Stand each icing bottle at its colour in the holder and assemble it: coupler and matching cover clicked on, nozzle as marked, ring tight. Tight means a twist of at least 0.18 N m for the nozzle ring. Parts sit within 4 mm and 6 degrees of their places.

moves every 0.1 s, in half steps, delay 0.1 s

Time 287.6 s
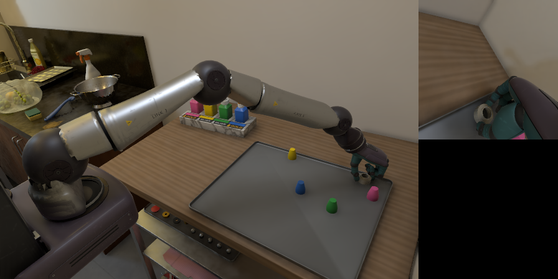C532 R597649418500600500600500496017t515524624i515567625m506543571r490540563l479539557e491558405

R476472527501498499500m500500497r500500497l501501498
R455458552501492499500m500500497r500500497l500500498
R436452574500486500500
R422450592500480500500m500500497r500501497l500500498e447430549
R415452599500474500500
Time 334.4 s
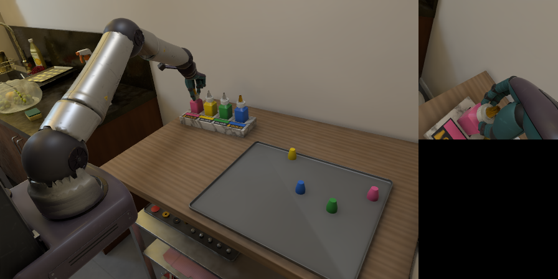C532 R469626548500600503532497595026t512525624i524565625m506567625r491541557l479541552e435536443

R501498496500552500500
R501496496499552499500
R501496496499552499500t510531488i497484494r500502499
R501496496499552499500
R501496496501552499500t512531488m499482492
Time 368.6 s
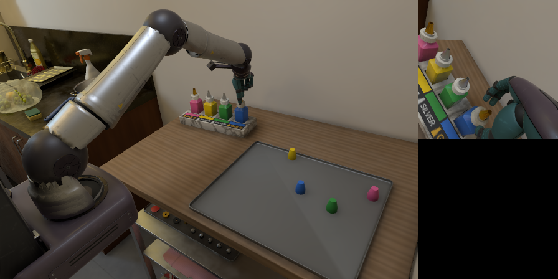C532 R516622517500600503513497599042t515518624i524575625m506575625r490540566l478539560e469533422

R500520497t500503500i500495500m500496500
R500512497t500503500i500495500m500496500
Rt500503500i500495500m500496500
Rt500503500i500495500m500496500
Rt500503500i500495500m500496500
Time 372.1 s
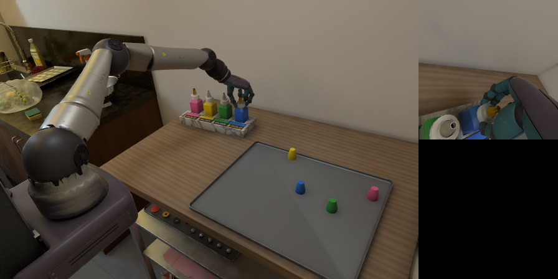C532 R516626517503600501598496517025t511526624i525564625m506568625r490543556l478542550e424551451

R499498496500532500500t517531488
R500498494500532500500
R500498494500532500500
R500498494500530500500t506531488i496483494m500479492
R497500494500522500500t490518493i498488496m500483494
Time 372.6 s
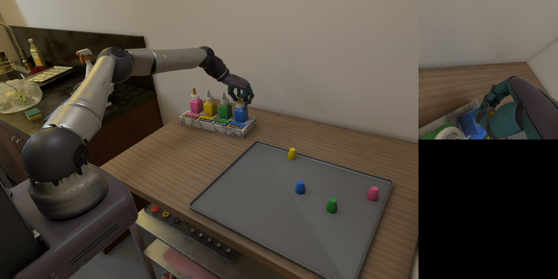C532 R517626517504600500600496496000t529549616i523556623m505562624r490543556l478542550e426557452

Rt490507498i498489496
Rt491508497i498488496m499485494
Rt492509497m500484494
Rt492510496i498487495m500483493
Rt492511496i498486495m500482493
R499498496500500500500t492512495
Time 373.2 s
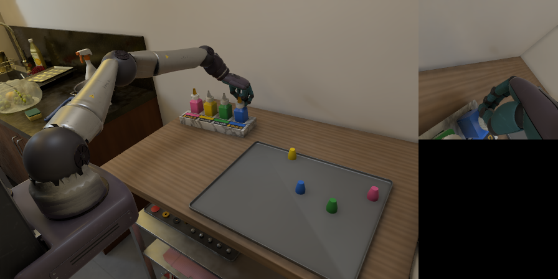C532 R517625517505600500599495491000t528549618i523555624m506562625r490543556l478542550e427558452

Ri497485494m499481492
Rt492514493i497484493m499481491
Rm499481491
hold
Ri494484493
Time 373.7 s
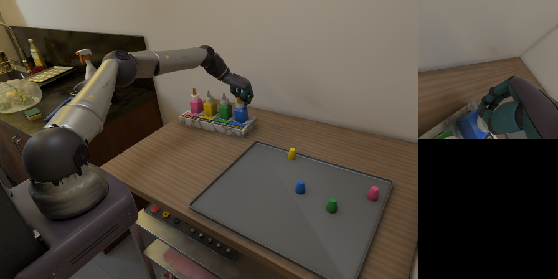C532 R518625517505600500599495491000t528549618i526555625m505558625r490543556l478542550e427558452

Ri494484494
hold
Rt496510494i498485494m501485492l500500501
Rt494497499i498498498m501495496r500499502l501499503
Rt491476504i500513502m501511500r500498506
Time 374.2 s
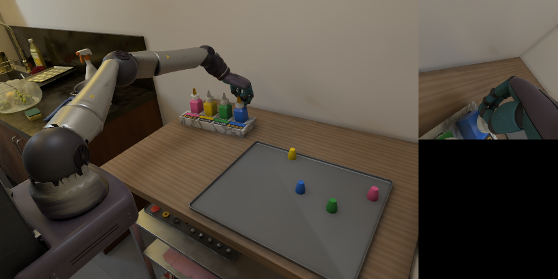C532 R518625517505600500599495491000t527549618i523555626m508557625r490543556l478541551e427558452

R491500497t490468505i501522502m499518500r500497509l500499505
Rt489463506i500517501m500518500l500499504
Rt487461506i500513499m500512500r500499505
Rt485459506i500505499l500500502
Rt482460504l500500502
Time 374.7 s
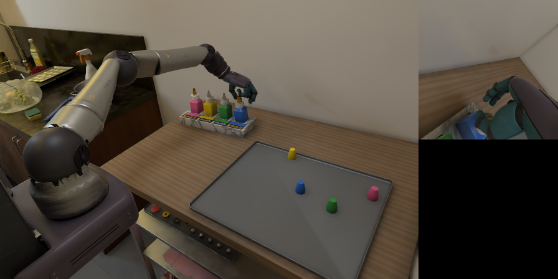C532 R517624517505600500599495490043t521519622i523578627m507577625r490540566l478540557e427558452

Rt487481501
Rt499506501i500500499l501499502
Rt504515501
hold
Rt503507501i500499500
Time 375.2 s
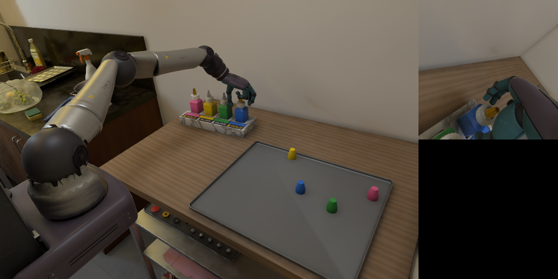C532 R517625517505600500599495491050t514513624i523578626m507578625r490540566l479539559e427559452

hold
hold
Rt500501500
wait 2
R494500494500486503500
R489500492500470503500
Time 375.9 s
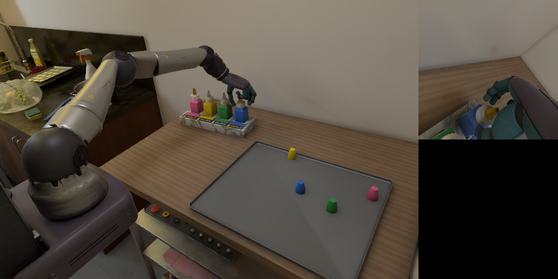C532 R517625517504600500600496493046t515516625i523577626m507578625r490540566l479539559e427558452

R489500492499458501500
R490500493500454500500
R497500494500454500500
R499498496500452500500
R500498497500452500500
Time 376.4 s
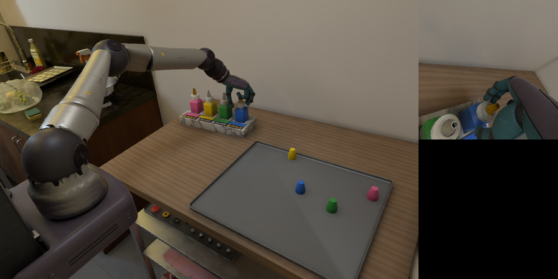C532 R515626516503600501597497523046t515516625i523577626m507578625r490540566l479539559e424548450

R499498496500452500500
R500498494500454500500
R500498497501456499500
R501498496501468499500
hold
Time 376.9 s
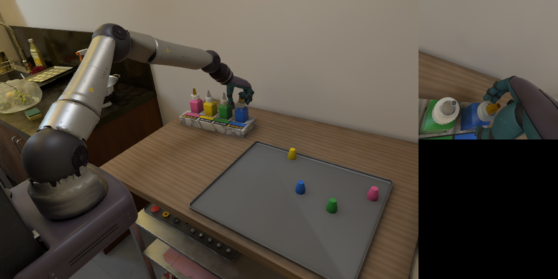C532 R515626516503600502586496552046t515516625i523577626m507578625r490540566l479539559e431538445

hold
R500496497
hold
R500498497
Rt500505500i500494500m500496501
hold
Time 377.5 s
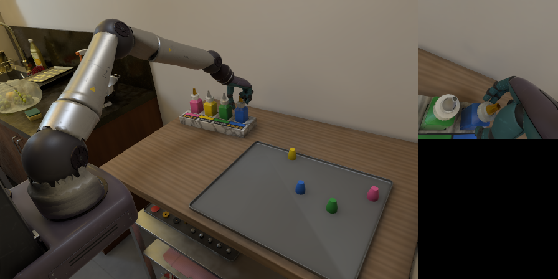C532 R515626516503600502584496554045t515517625i523576626m507577625r490540566l479539559e432537444

Rt500505500i500494500m500495500
Rt500504500i500494500m500494500
Rt500504500i500493500m500494500
Rt500504500i500493500m500495500
Rt500505500i500498500m500499500
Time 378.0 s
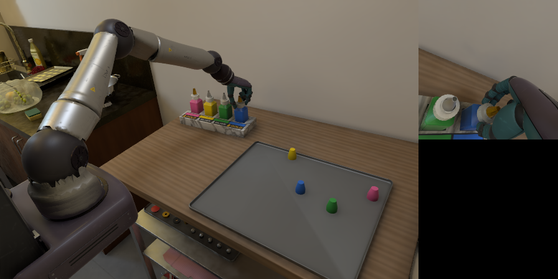C532 R515626516504600502584496554030t515523625i524567626m507569626r490540566l479539559e432537444

Rt500506499i500495499m500497499
Rt501518495i499489497m499491497r500500498l500500498
Rt503529490i498483494m499485494r500500497
Rt503531488i497482493m499483493l501500497
Rt503532488i497481493m499482493r500500497
Rr500500497l501501497
Rr500500497
Ri497482494r500500497l500500498
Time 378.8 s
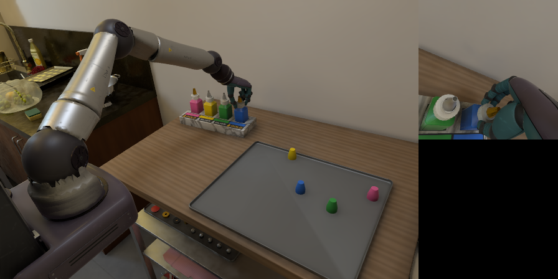C532 R515626516503600502584496554026t515526624i524565625m505568625r491540561l479540555e432537445

Rm500484494r500500497l500500498
hold
R500498497500508500500
R500498497500516500500r499501498l500501498
R500498497500524500500
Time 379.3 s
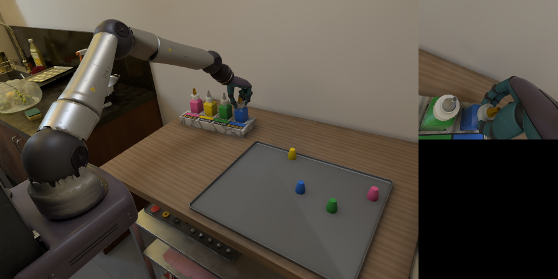C532 R515626516503600502586496551026t514526624i523565626m505568625r490540558l479540552e431538445

R500498497501528501500
R500498497500528500500m500483493r500502499l500501499
R500498497500528500500
R500498497500528500500t508532488m500482493
R500498494500528500500
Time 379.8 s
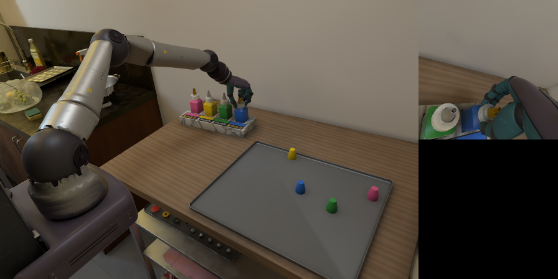C532 R515626517504600501594496535025t510526624i524564625m507569626r490542556l478542551e425544449

R500498494500524500500t511532488r500501499
R500498494500518500500
R500498494500514500500
R500498497500496500500t513533487m498481492
hold
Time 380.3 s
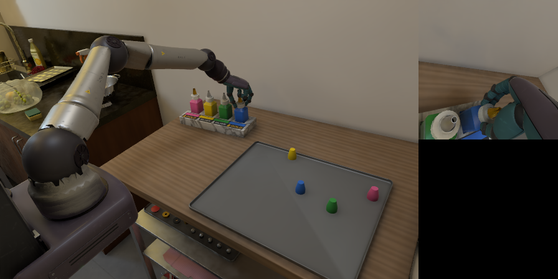C532 R515626517504600501597496525025t509526624i524563625m507569626r490543556l478542550e424547450

Rt515533487
hold
hold
Rt508517496i498492498m499490497
Rt499500500i500499500m500499500
Rt500498500i500502500m500502500
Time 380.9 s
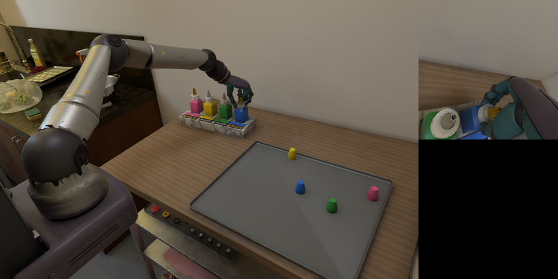C532 R515626517504600501596496528027t509525624i525564626m506570626r490543556l478542550e424546450

Rt500496500i500504500m500504500
Rt503491499i500512499m500510499r500499502l500499501
Rt505490500i500514499m500510499r500498506l500498505
Rt504494500i499509499m500504499r500499504l500499504
Rt503499500i499503500m500499500r500497504l501498504
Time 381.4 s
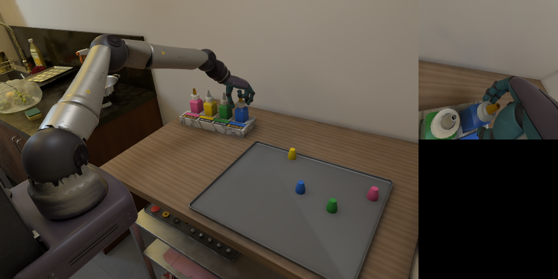C532 R515626517504600501596496528049t513515624i524578625m507580625r490541560l478540554e424546450

Rt502501500r500499505l501499504
Rl501499504
Rm500499500
Rr500500502
Rl500500501
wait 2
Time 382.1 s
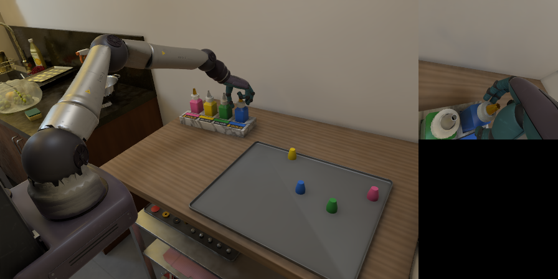C532 R515626517504600501596496528047t515516624i524578625m506577625r490540566l479539559e424546450

R501468496t500504500i500495500m500495500
R506442489
R524430461t500504500
R544440432t501507499i500498500m500497499r500500499l500500499
R565466404t500501500m499500500r500501500l500501500
R573492390500498500500t500506499i500497500m500497499r500501499l500501499
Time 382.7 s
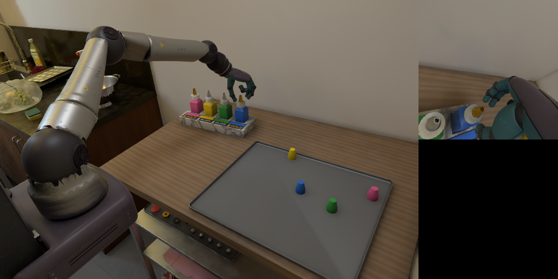C532 R519616510504600501596496528035t515522624i524573625m506572625r490540566l479539559e426537446

R576512384t500498501i500500501m500501501r500500501l500500501
R578520383t500498501
R578524383i500502500
R578524383m500501500
R578524383
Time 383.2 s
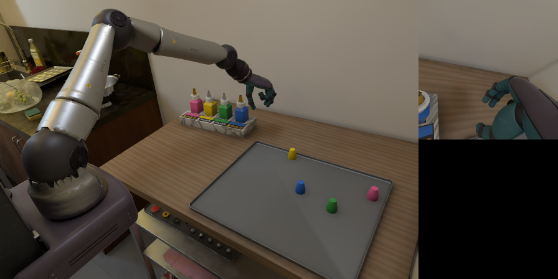C532 R535619488504600501596496528037t515521625i524573626m506573626r490540566l479539560e438528438

R578526380
R579526382
R579526382500498500500
R578524383
R578524383
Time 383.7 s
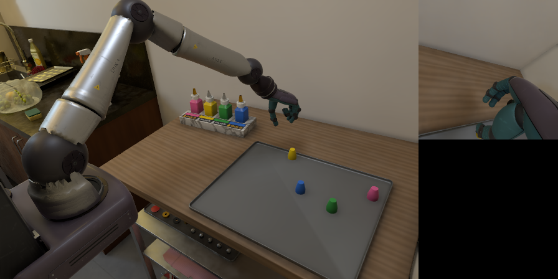C532 R551624465504600501596496529038t515521625i524573625m506573625r490540566l479539560e456524426

R578524383
R578524383
R578524383
R578526383
R578524383
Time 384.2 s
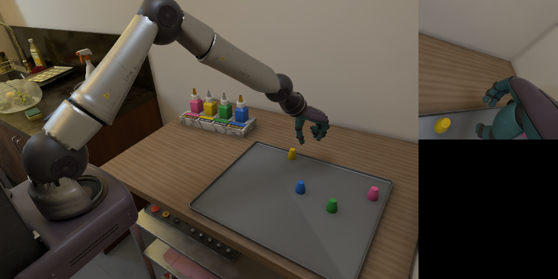C532 R567629442504600501595496529038t515521625i524573625m506573625r490540566l479539560e474525409

R576526382e574530407
R578524383501498499500e568536407
R576526384e564542409
R576524384
R575524386
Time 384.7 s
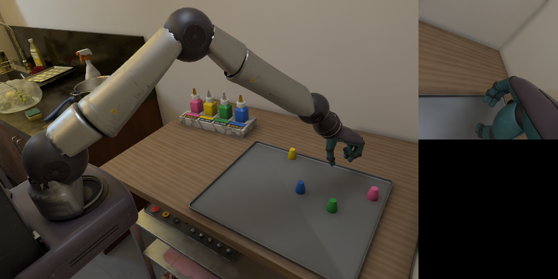C532 R583635418504600501595496530038t515521625i524573625m506573625r490540566l479539560e488532390

R566522397
R555518412
R535510442
hold
hold
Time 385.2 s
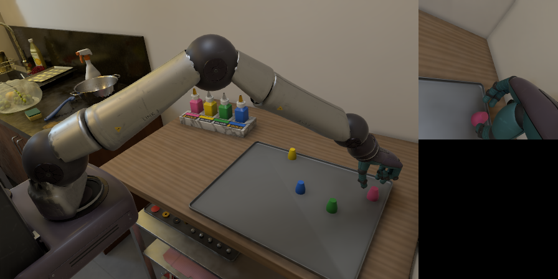C532 R595639401504600501595496530038t515521625i524573625m506573625r490540566l479539560e494540379

R500498497
R499498499500500500500
hold
hold
R499510501t500506500i500495500m500495500
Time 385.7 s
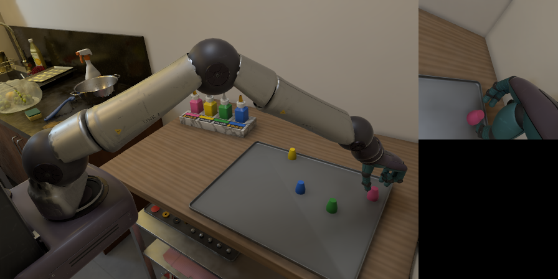C532 R595639400504600501595496530038t515521625i524573625m506573625r490540566l479539560e494540378

R499524504
R499532504t500506500i500495500m500495500
R497534503t500505500i500495500m500495500
R497526500t500505500i500495500m500495500
R497516500t500505500i500495500m500495500
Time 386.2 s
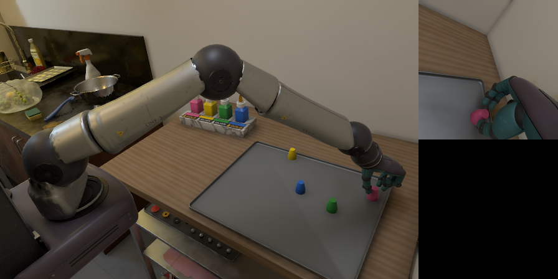C532 R595644400504600501595496530023t515528625i524566625m506566626r490540566l479539560e496544378

Rt500505500i500495500m500495500
Rt500501500i500499500m500499500
Rt501509497i499497499m500496498r500500498l500500499
Rt501517494i498493497m500493496r500500497l501500497
Rt502522492i498490497m499490496
Rr500500497l501501497
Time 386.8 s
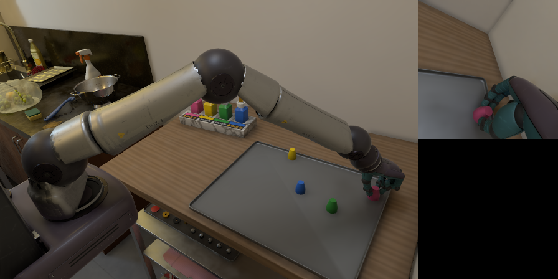C532 R595646400504600501595496530016t515532624i523563625m506563625r491540564l479539558e496545378

R496500501i499490497r500500497l501500497
R485490513m500490496
R469478529r500500497l500500498
R448466556500496500500
R429460579500492500500r499500497l500500498
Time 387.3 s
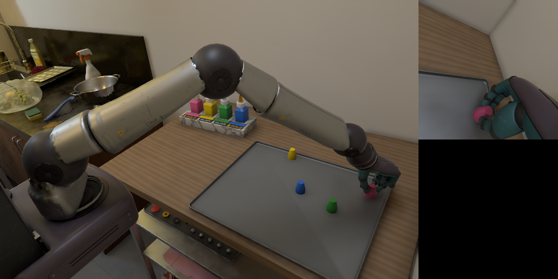C532 R592643404504600501595496531015t515533624i524563625m506562625r491540560l479539554e494540381

R415462596500484500500
R408464603500478500500r500501498l500501498
R405466606500474500500
R405466609500474500500
R405466609500474500500r499501499l500501499
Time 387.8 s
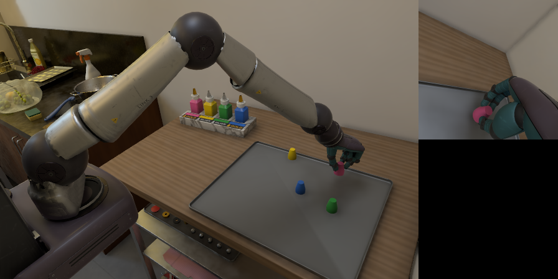C532 R575636425504600502590495544015t515533624i524563625m506562625r491541557l479540552e486528386

R405466609500474500500
R404466607501472501500
R404468607501472501500r500502499l500501500
R404468607500472500500
R404468607500472500500
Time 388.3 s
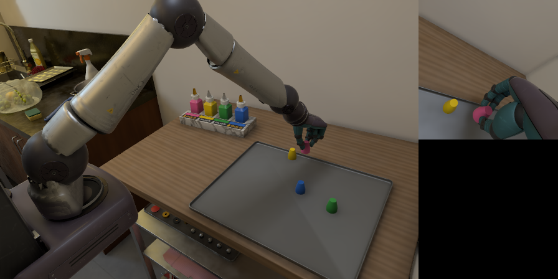C532 R556630447504600503580495560015t515533624i524563625m506562625r490543556l478542551e479520392

R405466609500472500500
R407466607501474501500
R405466606500474503500
R405466606499472501500
R405466606500472500500
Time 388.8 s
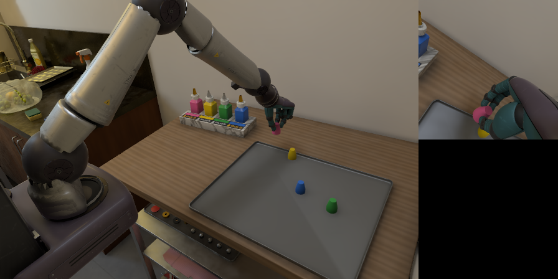C532 R537624469502600503567496574015t515533624i524563625m506562625r490543556l478542551e470515401

R407466607500472500500
R407466607501474501500
R407468607501474501500
R405468606500474500500
R405466606501474499500e454502550
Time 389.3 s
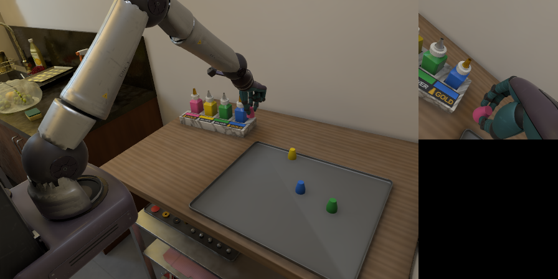C532 R518617491502600504552496585015t515533624i524563625m506562625r490543556l478542551e462513409

R405466606500476500500
R407466607501482501500
R405466606500488500500t502519494i498489496m500489495
R405468606
R405466606
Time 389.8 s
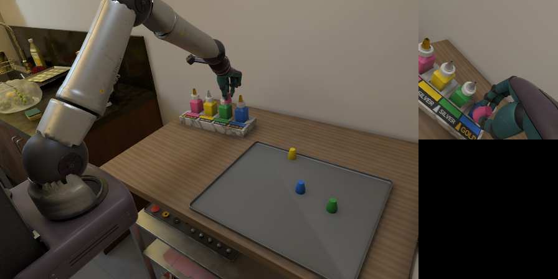C532 R500611513501600504542496591015t515532624i524562625m506562625r490543556l478542551e450514421

R405466606
R408466606
R408468606
R407472607
R408482603
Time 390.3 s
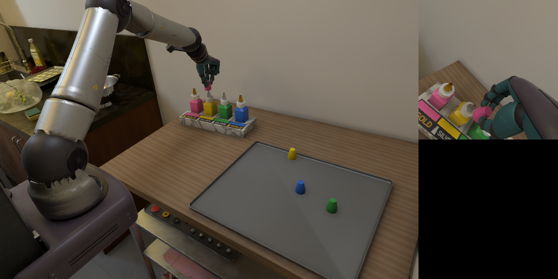C532 R481605535501600503542496591015t515532624i524562625m506562625r490543556l478542551e435520434

R422504586
R440526564
R464528537
hold
hold
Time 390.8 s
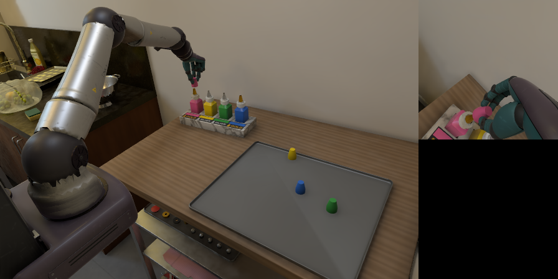C532 R470608548501600503542496591015t515532624i524562625m506562625r490543556l478542551e428530441

hold
hold
R498510493501500496500
R497522489501500493500
R497534489501500493500
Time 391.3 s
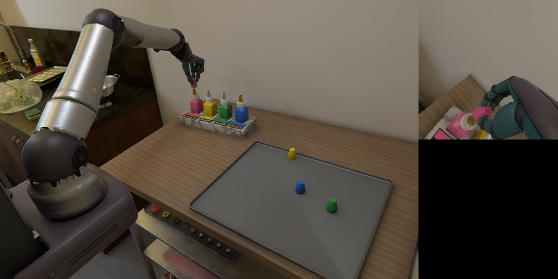C532 R469610548503600504542495591015t515532624i524562625m506562625r490543556l478542551e427530442

R497538492501500493500
R499536496
R500528497
R501516496
hold
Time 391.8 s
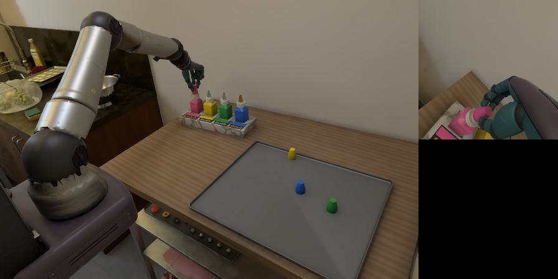C532 R469616547506600504541493591015t515532624i524562625m506562625r490543556l478542551e426532443

hold
hold
R500504497
R500508497
R500512497
R499516496
